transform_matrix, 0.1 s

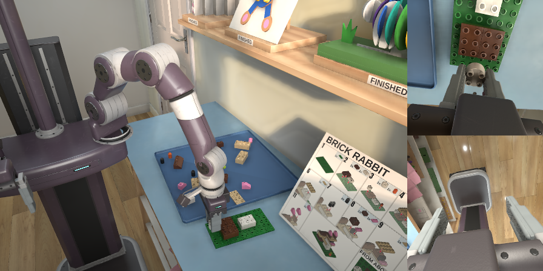R 336 -97 260, 0 0 -100, 0 -100 0, 94. L 407 378 56, 0 0 -100, 99 -12 0, 30. Base. Camera 974 114 742, -78 34 -52, 43 90 -5
right matrix: 1.000 0.000 -0.002 0.336 0.000 -1.000 -0.001 -0.097 -0.002 0.001 -1.000 0.260; gripper: 0.094
left matrix: 0.121 0.993 -0.002 0.407 0.993 -0.121 0.000 0.378 0.000 -0.002 -1.000 0.056; gripper: 0.030
base: 0.000 0.000 0.000

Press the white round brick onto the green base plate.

right matrix: 1.000 0.000 -0.001 0.336 0.000 -1.000 0.000 -0.097 -0.001 0.000 -1.000 0.260
left matrix: 0.121 0.993 -0.002 0.407 0.993 -0.121 0.000 0.378 0.000 -0.002 -1.000 0.053; gripper: 0.000
